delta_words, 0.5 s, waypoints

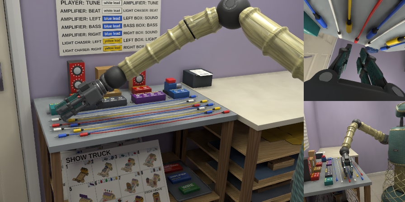R -312 444 1087, -80 48 -36, 41 0 -91, 26. Base. Camera 503, 1 34 94, 100 -3 0

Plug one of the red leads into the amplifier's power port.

R left 15 down 24 near 4 tipaway 0 close 6 B500500500
